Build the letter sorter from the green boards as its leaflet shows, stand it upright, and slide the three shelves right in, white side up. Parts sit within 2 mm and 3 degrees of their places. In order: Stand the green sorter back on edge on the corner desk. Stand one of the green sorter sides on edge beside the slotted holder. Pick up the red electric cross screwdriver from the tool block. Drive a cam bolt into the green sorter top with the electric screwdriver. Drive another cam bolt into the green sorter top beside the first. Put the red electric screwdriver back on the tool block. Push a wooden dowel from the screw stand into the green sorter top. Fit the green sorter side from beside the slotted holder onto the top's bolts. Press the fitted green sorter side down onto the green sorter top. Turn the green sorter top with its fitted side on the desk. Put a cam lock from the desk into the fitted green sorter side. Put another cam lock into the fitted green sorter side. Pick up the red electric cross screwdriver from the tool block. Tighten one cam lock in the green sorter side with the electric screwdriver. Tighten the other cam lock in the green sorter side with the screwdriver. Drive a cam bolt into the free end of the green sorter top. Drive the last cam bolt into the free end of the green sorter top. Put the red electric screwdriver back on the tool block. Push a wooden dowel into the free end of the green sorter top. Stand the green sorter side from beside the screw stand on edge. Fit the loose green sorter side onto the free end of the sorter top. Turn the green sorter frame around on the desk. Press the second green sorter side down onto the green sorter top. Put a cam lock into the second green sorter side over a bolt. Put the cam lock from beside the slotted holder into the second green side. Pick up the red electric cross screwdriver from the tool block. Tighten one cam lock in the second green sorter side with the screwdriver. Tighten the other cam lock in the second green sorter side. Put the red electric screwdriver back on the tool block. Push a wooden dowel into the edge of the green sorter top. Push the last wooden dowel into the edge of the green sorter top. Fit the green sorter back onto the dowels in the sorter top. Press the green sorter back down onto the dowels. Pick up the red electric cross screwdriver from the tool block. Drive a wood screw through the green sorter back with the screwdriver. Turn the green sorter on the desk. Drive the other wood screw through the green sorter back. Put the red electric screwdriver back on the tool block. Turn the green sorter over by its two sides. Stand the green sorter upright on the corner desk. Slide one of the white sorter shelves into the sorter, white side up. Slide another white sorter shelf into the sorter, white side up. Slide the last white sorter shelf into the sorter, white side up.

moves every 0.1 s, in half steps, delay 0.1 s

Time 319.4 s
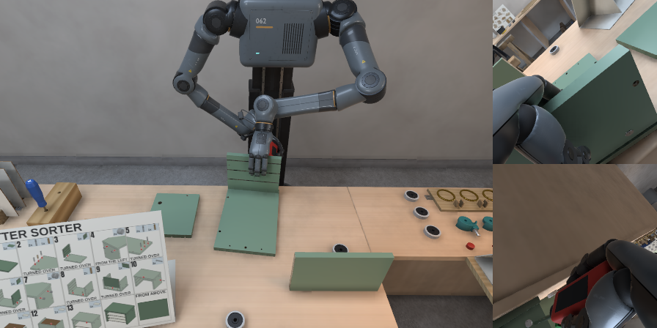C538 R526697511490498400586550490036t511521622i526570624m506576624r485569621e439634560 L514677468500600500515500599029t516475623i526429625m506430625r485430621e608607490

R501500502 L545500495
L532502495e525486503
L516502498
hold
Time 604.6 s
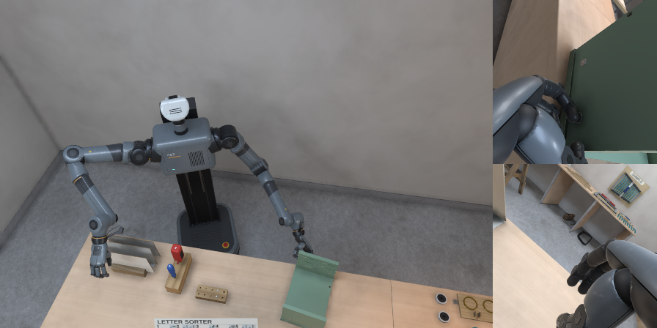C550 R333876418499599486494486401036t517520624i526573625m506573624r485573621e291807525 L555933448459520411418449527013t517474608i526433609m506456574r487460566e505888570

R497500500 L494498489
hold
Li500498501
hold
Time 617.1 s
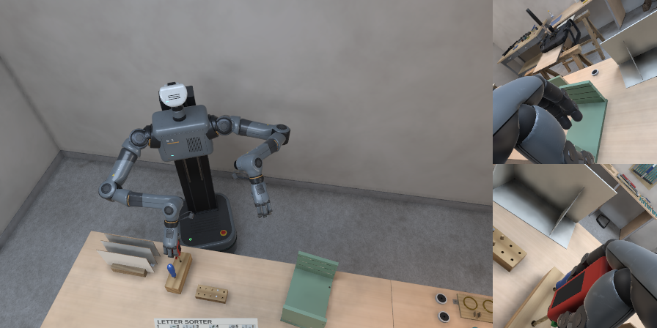C550 R405885448497600501488500401035t516521623i526572625m506574625r486566621e324849507 L503843471503600492468509594040t517482624i526425625m506425624r485424621e533830575

R504384496494482516500e511448478 L459482485501504499500
R501384496493480517500e513442479 L459482485503506500500
R503382497493478517500e510438482 L459482485501506501500
R506388500491474522500 L461482487500504500500
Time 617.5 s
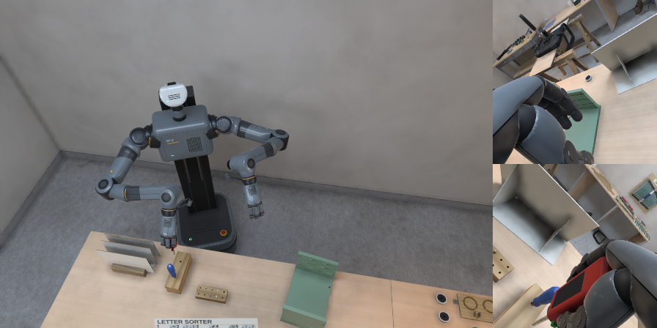C550 R405858447486599494502495400035t516521623i526572625m506574625r486566622e327834501 L493839467503600494472507596040t517482624i526425625m506425624r485424621e530830564

R509394502488468529500 L461480487500504500500
R510416506486462533500 L461482487501506501500
R512442511485458538500 L459482485501506501500
R515484516485456538500 L461482484501506501500
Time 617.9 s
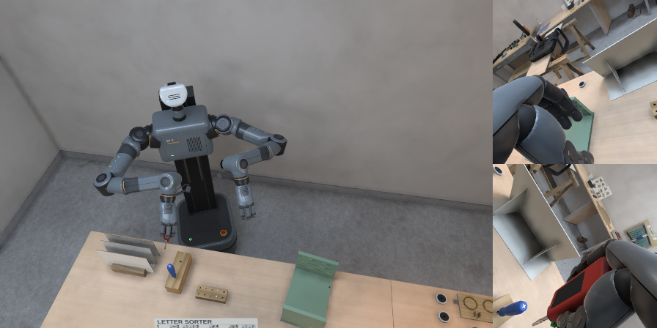C550 R406839447470594482526489404035t516521623i526572625m506574625r486566622e329825499 L485836464502600494475506597040t517482624i526425625m506425624r485424621e527830557

R517520520484456536500 L462482485
R518542524484456539500 L461482487500504500500
R522546530484456539500 L459480485500506500500
R526544537484456536500e493500502 L459482485503506500500
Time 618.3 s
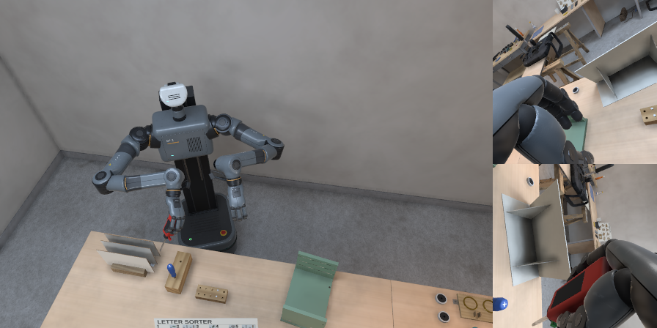C550 R410842451453575455562492422035t517521623i526572625m506574625r486566622e328823500 L476831460502600495480505598040t517482624i526425625m506425624r485424621e521828547

R528542541484456536500e496496502 L461482487503504500500
R530538545484456536500 L461482487500506500500
R533538548482458535500 L461482487500506500500
R534548549482460535500 L461482487501504501500
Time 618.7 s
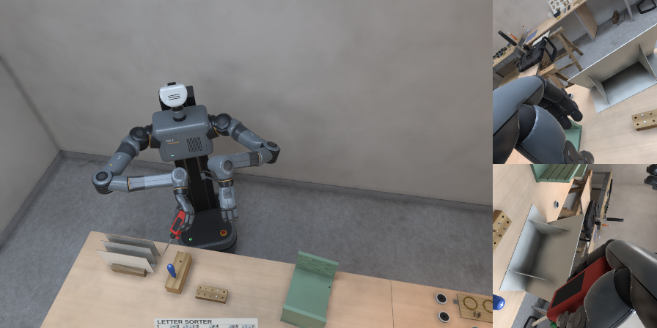C550 R416851459454554430585505448035t517521623i526572625m506574625r486566622e328823500 L467827457502600496484504599040t517482624i526425625m506425624r485424621e516826540

R533562550482462532500 L461482484501504501500
R530582551483466528500r500499499 L461482484501506501500
R528598546486468525500e527534494 L459482485500506500500
R527604545487470523500e528538495 L461482487500504500500
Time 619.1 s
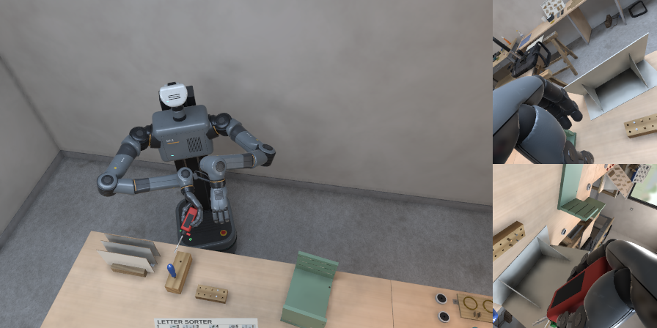C550 R423866469465533412593521471035t517521623i526572625m506574625r486566621e333830498 L458823453501600498488502599040t517482624i526425625m506425624r485424621e509823534

R525606547486472522500e534540495 L461480487501504501500
R522606544487476518500 L461482487501506501500
R522608541490478515500 L462484488
R521606540490480515500 L465484488500504500500
